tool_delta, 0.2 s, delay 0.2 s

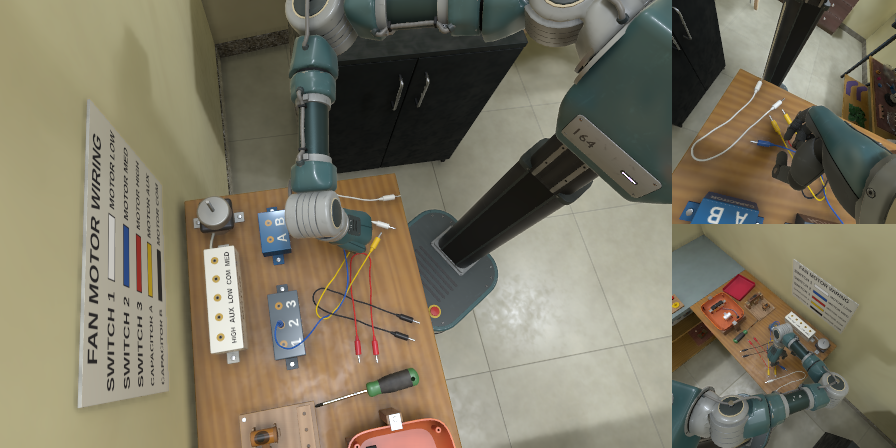R 51 776 260, -26 96 14, 97 25 5, 10, tips 17 29 106, 18 65 108, 6 43 74, -10 40 66, -21 39 60. Base. Camera 865, 5 94 33, 100 -6 0

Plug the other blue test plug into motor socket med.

R500508538490514470501t500500500i500500500m500501499r500500500l500500500 B500500500
